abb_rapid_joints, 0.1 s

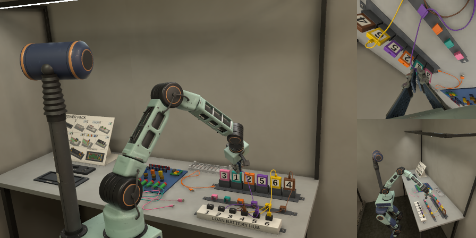R joints 2 36 -17 96 -116 -37 -136, 683 -53 985, 53 27 -80, -83 34 -43, 5. Torso joints 360. Base. Camera -644 -840 1644, 74 63 -26, 64 -77 -6
MoveAbsJ [1.6,35.8,-17.4,95.9,-115.9,-37.2,-136.5], vmax, fine, tool0;
g_MoveTo 4.6;
Set_torso [359.7];
Set_base [0.0,0.0,0.0];

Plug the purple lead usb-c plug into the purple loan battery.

MoveAbsJ [-6.5,39.4,-27.0,84.5,-133.5,-41.1,-125.0], vmax, fine, tool0;
g_MoveTo 0.0;
Set_base [-0.1,-0.1,0.0];
